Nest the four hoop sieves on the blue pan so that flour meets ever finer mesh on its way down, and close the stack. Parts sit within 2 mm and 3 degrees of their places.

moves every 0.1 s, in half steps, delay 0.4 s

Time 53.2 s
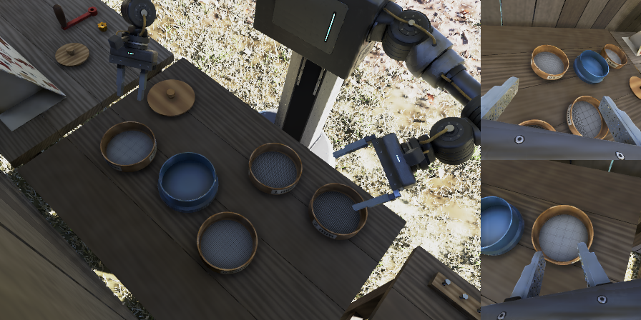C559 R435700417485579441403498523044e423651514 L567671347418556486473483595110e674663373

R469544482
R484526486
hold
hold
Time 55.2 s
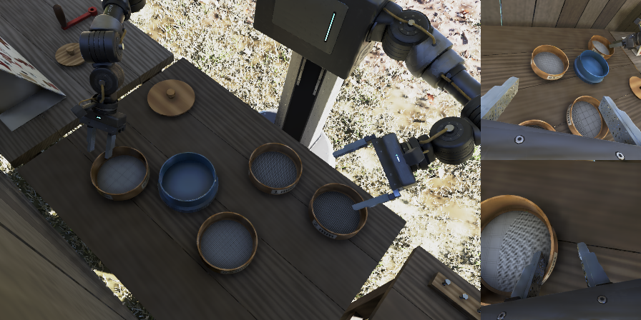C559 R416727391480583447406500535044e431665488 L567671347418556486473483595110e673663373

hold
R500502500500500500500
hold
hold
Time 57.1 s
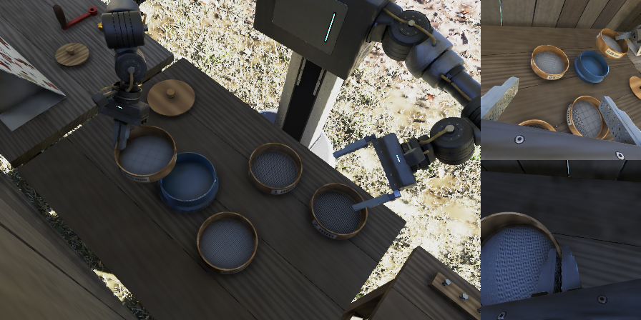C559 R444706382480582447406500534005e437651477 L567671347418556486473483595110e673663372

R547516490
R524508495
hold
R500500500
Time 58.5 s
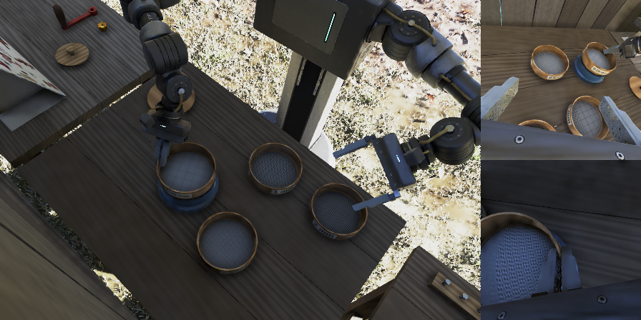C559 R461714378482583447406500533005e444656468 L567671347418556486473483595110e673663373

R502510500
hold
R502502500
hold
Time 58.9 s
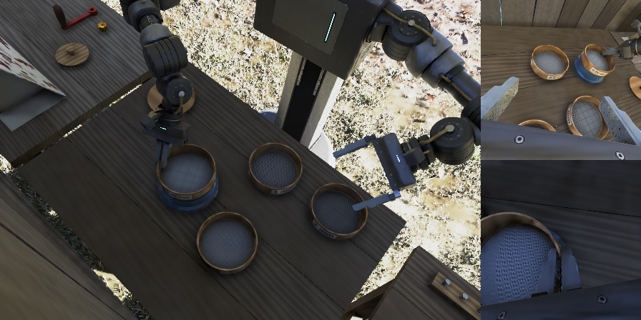C559 R461717378482583447406500533005e444658468 L567671347418556486473483595110e673663373

hold
R500500500
hold
hold
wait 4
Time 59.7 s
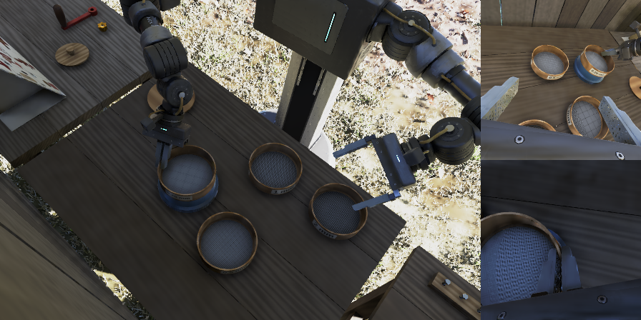C559 R461717378482583447406500533005e444658468 L567671347418556486473483595110e673663373

hold
R500500500500500500539
hold
hold
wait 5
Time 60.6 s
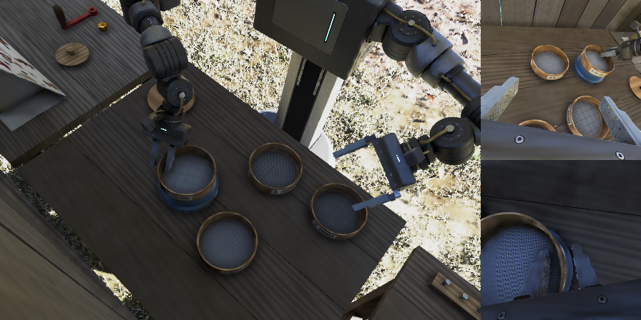C559 R461717378482583447406500533044e444658468 L567671347418556486473483595110e673663372

R503480508 L485508492500500500460
R507460519e493464511 L465518481500498498460
R512438541500496500500e483426526 L443536469501494492460
R517432562500490500500e478400543 L432552461500490486460e419510456
R523426582502478500500e468402565 L426566458499486480460e413498457
R529430593502468500500e464428576 L425572456499482478471e410490460
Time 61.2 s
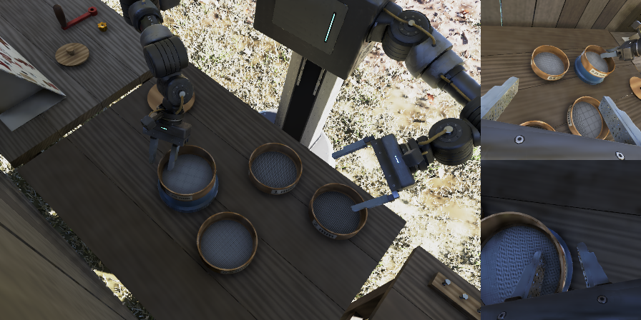C559 R462714379482582446406500533044e444655468 L564672345418556486472483595102e670665371

R531434595504464499500 L427574455499482476500e406486464
R533436594504462499500 L427578455499480476500e405482468
R533434594504460499500 L429580455499480476500e400484473
R533434592502462500500 L431582455499480476500e394492478
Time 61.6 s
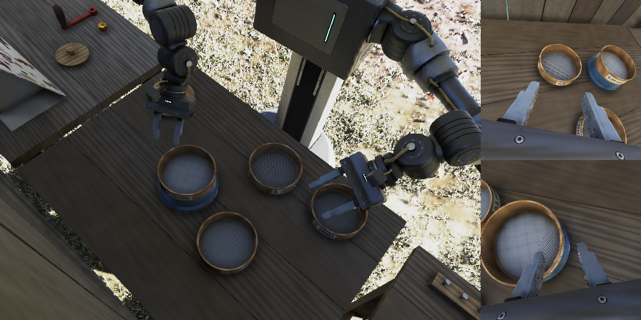C559 R466700393488583445402500521044e438639479 L551684337427565480463486592045e654666362

R530436585502470498500 L434582457499482476500e393488484
R524444573502478498500e491460566 L436580458499482478500e394494490
R518456556e499456555 L442572461500486484500
R513470539502494500500e503466540 L453564468499492490500
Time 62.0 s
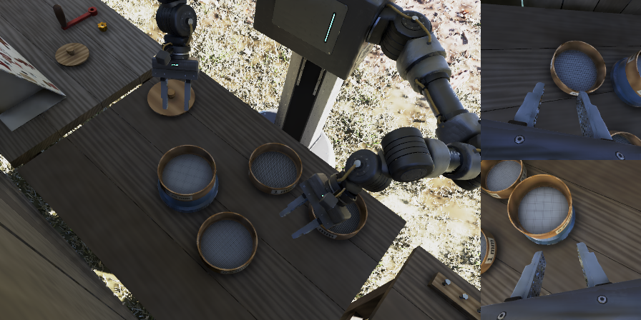C559 R472688411502583445400499496044e432631495 L537700328441576472451493587044e635663357

R509482521 L465546477
L476534483
L487518492
hold
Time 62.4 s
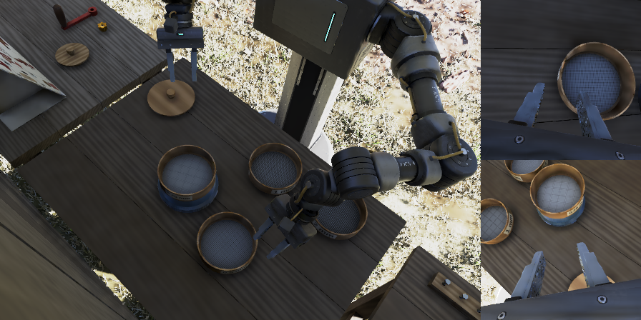C559 R476679423507583445401500486044e431624506 L525714321453582468443500582044e617664355

hold
hold
hold
L491514495
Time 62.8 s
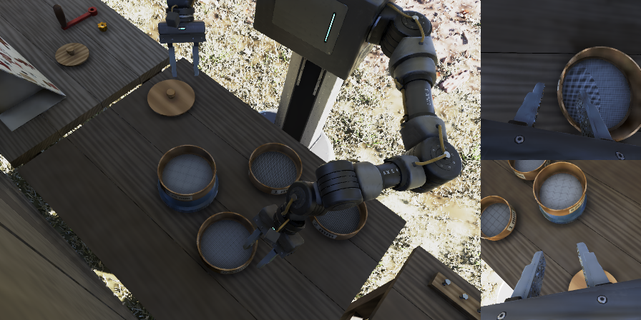C559 R476678424508584446401500486044e431623507 L522718319454582467443500582044e613666356

L482530488
L476544483
L476542483
L480534487
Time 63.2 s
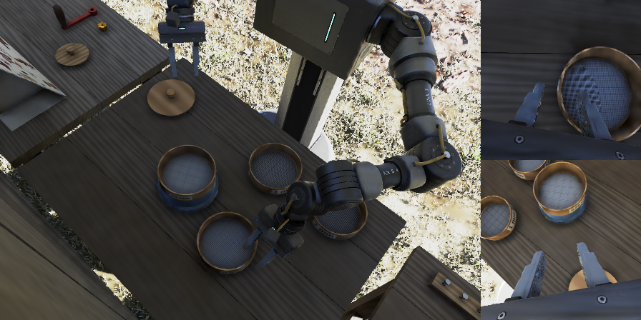C559 R476678424508584446401500486044e431623507 L522719319453582467442500582044e613666356

L487522492500500500460
L493512495500500500460
L496508499500500500460
hold
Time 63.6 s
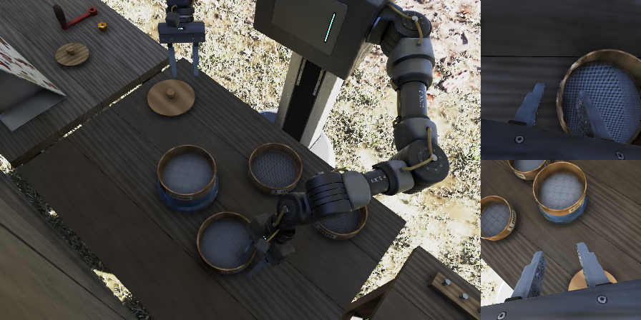C559 R476678424508584446401500486044e431623507 L517727315454582467443500582044e608670357

L500502500500500500471
L500498500
hold
hold
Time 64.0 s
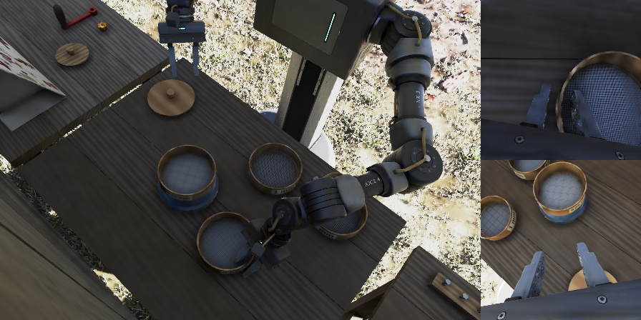C559 R476678424508584446401500486044e431623507 L516729315454582467443500582007e606671357

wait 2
L499476504
L495450509
L486416516500504500500
R500498502 L479398523500508500500
L472386530500512500500
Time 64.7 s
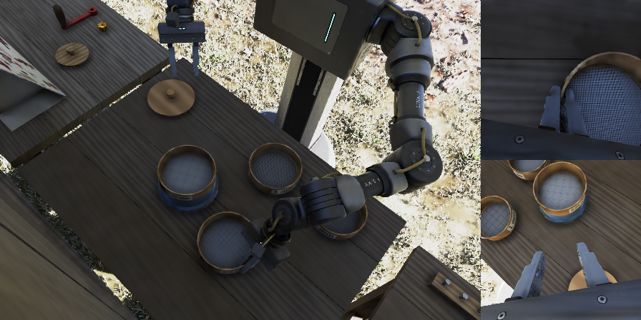C559 R476678424508584446401500486044e431623507 L516729315454582467443500582005e606670357

L465388539500514500500
L455400553502516500500e463426509
L444418566502516500500e459430514
L436446579500516500500
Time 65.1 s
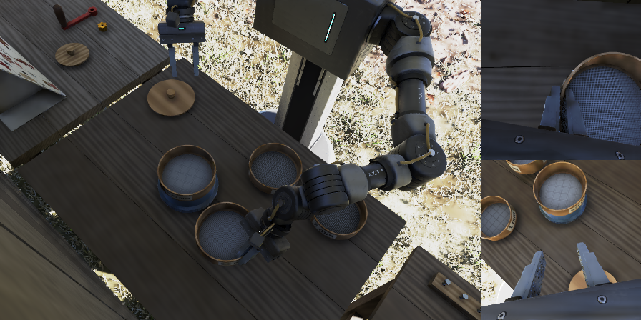C559 R476678424508584446401500486044e431623507 L513713318453582468445500584005e603660357

L431478590500516500500e450472517
L428508593500516500500e448488517
L431530590502514500500e450502517
L439542583502510502500
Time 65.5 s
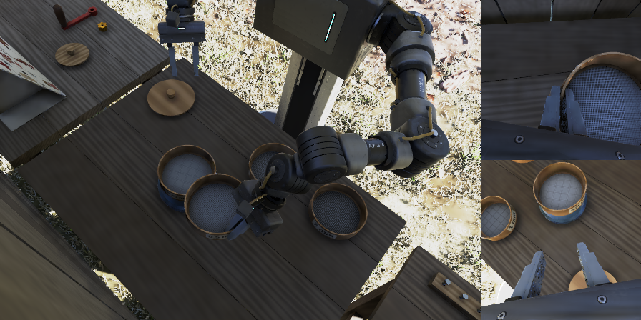C559 R476678424508584446401500486044e431623507 L504694328450582474454500589005e595648359

L451542569500506502500
L465536553500504502500
L477526537
L489514520
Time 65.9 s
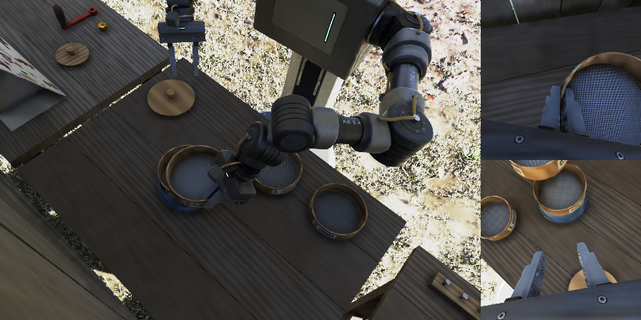C559 R476678424508584446401500486044e431623507 L490696346448583479463500593005e585648362

hold
hold
hold
hold
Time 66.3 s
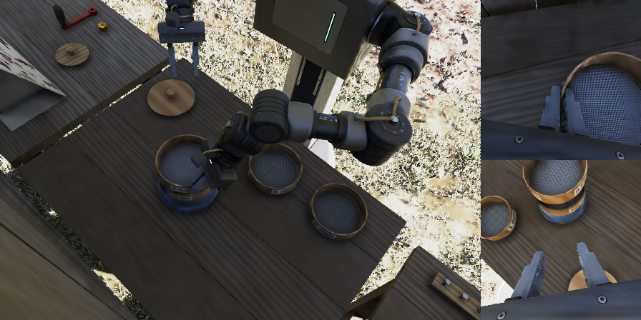C559 R476678424508584446401500486044e431623507 L483704356446582480465500594005e580651364

L502500500
L502504500
L502510500
L502512500
L502512500
L500512500
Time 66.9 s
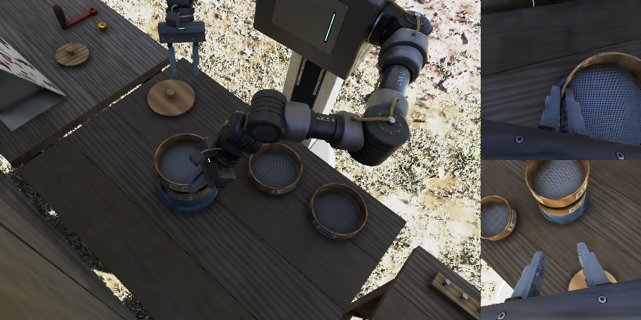C559 R476678424508584446401500486044e431623507 L483704356446582480465500594005e581652364

L500512500
L500512500
L500512502
hold
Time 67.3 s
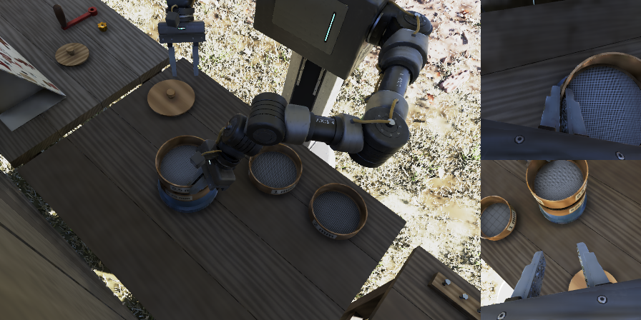C559 R476678424508584446401500486044e431623507 L484706356446582480466500594005e581653363

hold
L500500500
hold
hold
